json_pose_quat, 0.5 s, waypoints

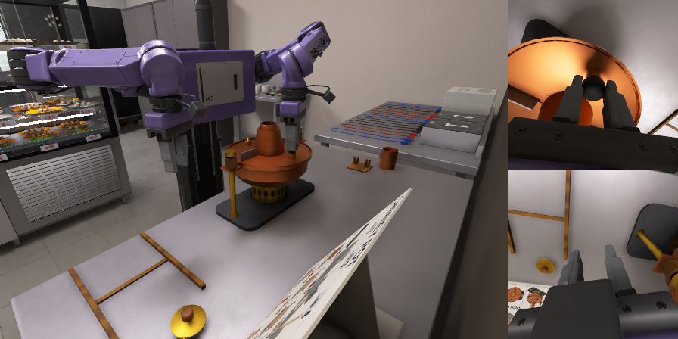R 430 -340 222, 0 0 -100, -45 89 0, 32. L 509 -31 214, 0 1 -100, 46 -89 -1, 29. Base. Camera 970 -562 455, -70 59 -41, 65 76 -2
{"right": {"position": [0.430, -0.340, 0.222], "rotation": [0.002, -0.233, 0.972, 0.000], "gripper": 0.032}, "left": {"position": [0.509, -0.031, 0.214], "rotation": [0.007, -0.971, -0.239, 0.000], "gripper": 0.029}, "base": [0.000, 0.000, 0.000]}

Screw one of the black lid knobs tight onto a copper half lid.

{"left": {"position": [0.509, -0.032, 0.214], "rotation": [0.005, -0.924, 0.382, 0.007], "gripper": 0.020}}
